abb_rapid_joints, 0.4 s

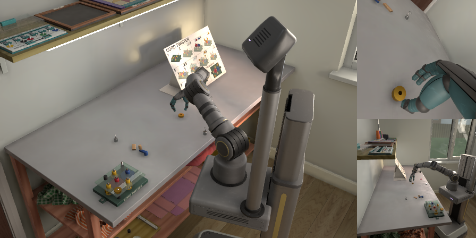R joints 32 60 -53 70 83 84 -114, 392 -400 47, 0 -1 -100, 93 36 0, 42, tips 13 12 105, 20 67 105, 5 67 105. Torso joints 458. Base. Camera -91 1171 1110, 25 -79 -57, -95 -30 0
MoveAbsJ [32.1,60.2,-53.4,70.2,83.0,83.8,-114.0], vmax, fine, tool0;
g_MoveTo 42.3;
Set_thumb [12.6,12.2,104.5];
Set_index [20.0,67.2,104.9];
Set_middle [5.3,67.0,105.3];
Set_torso [458.1];
Set_base [0.0,0.0,0.0];

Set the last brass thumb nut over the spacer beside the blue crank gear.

MoveAbsJ [31.9,60.5,-52.9,71.9,83.2,83.3,-115.4], vmax, fine, tool0;
g_MoveTo 42.4;
Set_thumb [11.9,12.3,104.8];
Set_index [19.8,67.3,104.9];
Set_middle [5.3,66.9,105.3];
Set_base [0.0,-0.1,0.0];
